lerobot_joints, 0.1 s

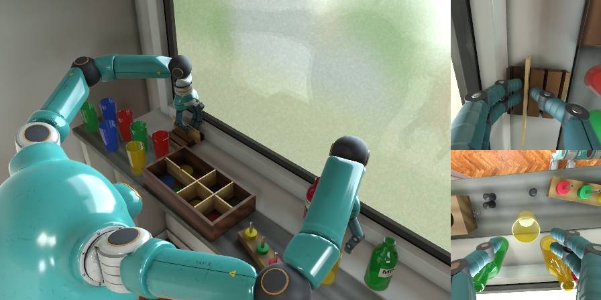R joints 95 92 -61 91 104 -106 -68, 450 -426 1110, -1 -1 -100, -5 100 -1, 69, tips 0 -44 146, 12 43 147, -12 43 147. L joints 98 67 -70 94 -85 90 -128, 531 242 1014, 9 0 -100, -99 -6 -9, 11, tips 0 14 145, 12 -14 147, -12 -14 147. Torso joints 462. Base. Camera -138 -776 1868, 49 61 -62, 77 -64 -1
{"right_j1.pos": 95.2, "right_j2.pos": 91.6, "right_j3.pos": -60.7, "right_j4.pos": 91.1, "right_j5.pos": 104.3, "right_j6.pos": -105.9, "right_j7.pos": -67.7, "right_grip.pos": 55, "right_thumb_x.pos": 0.0, "right_thumb_y.pos": -44.0, "right_thumb_z.pos": 145.7, "right_index_x.pos": 11.5, "right_index_y.pos": 42.5, "right_index_z.pos": 146.5, "right_middle_x.pos": -11.5, "right_middle_y.pos": 42.5, "right_middle_z.pos": 146.5, "left_j1.pos": 97.7, "left_j2.pos": 67.3, "left_j3.pos": -70.4, "left_j4.pos": 93.6, "left_j5.pos": -85.1, "left_j6.pos": 90.1, "left_j7.pos": -128.2, "left_grip.pos": 9, "left_thumb_x.pos": 0.0, "left_thumb_y.pos": 14.5, "left_thumb_z.pos": 145.2, "left_index_x.pos": 11.5, "left_index_y.pos": -13.7, "left_index_z.pos": 146.7, "left_middle_x.pos": -11.5, "left_middle_y.pos": -13.6, "left_middle_z.pos": 146.6, "t1.pos": 461.9, "forward.pos": 0.0, "left.pos": 0.0, "turn_left.pos": 0.0}

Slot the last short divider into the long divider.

{"right_j1.pos": 95.2, "right_j2.pos": 91.6, "right_j3.pos": -60.8, "right_j4.pos": 91.1, "right_j5.pos": 104.3, "right_j6.pos": -105.9, "right_j7.pos": -67.8, "right_grip.pos": 56, "right_thumb_x.pos": 0.0, "right_thumb_y.pos": -44.6, "right_thumb_z.pos": 145.6, "right_index_x.pos": 11.5, "right_index_y.pos": 42.1, "right_index_z.pos": 146.5, "right_middle_x.pos": -11.5, "right_middle_y.pos": 42.1, "right_middle_z.pos": 146.5, "left_j1.pos": 97.7, "left_j2.pos": 67.3, "left_j3.pos": -70.4, "left_j4.pos": 93.6, "left_j5.pos": -85.1, "left_j6.pos": 90.1, "left_j7.pos": -128.2, "left_grip.pos": 4, "left_thumb_x.pos": 0.0, "left_thumb_y.pos": 10.5, "left_thumb_z.pos": 145.2, "left_index_x.pos": 11.5, "left_index_y.pos": -8.7, "left_index_z.pos": 146.7, "left_middle_x.pos": -11.5, "left_middle_y.pos": -8.6, "left_middle_z.pos": 146.6, "t1.pos": 461.9, "forward.pos": -0.2, "left.pos": -0.2, "turn_left.pos": 0.0}
